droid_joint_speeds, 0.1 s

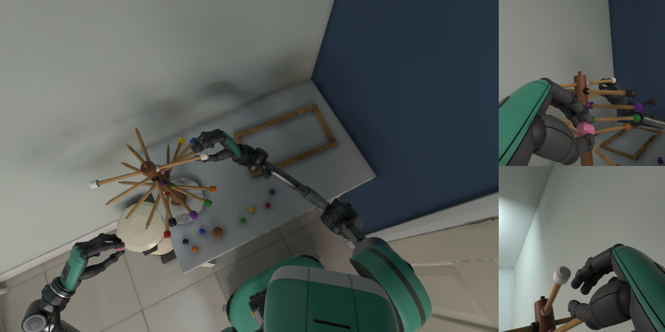R joints 52 12 -35 82 -6 36 98, 593 60 334, 1 97 26, 51 -23 83, 14, tips 15 32 125, 24 61 125, 6 61 125, -10 40 67, -22 39 59. L joints 26 47 30 95 128 -86 -22, 458 347 304, 5 -86 -50, -62 36 -69, 11, tips 15 -33 124, 23 -58 125, 6 -61 124, -10 -43 56, -22 -42 51. Torso joints 168. Base. Camera 251 67 1079, 31 -14 -94, -45 -89 -1

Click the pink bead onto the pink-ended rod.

[0.00, 0.00, 0.00, 0.00, 0.00, 0.00, 0.00, 0.86, 0.000, 0.000, 0.000, 0.000, 0.000, 0.000, 0.000, 0.000, 0.000, 0.000, 0.000, 0.000, 0.000, 0.000, 0.000, 0.46, -0.28, -0.25, -0.66, 0.14, 0.35, 0.03, 1.00, 0.000, -0.020, -0.010, 0.002, 0.015, -0.006, 0.000, 0.000, 0.000, 0.000, 0.000, 0.000, 0.000, 0.000, 0.000, 0.000, 0.000, 0.000, 0.00]
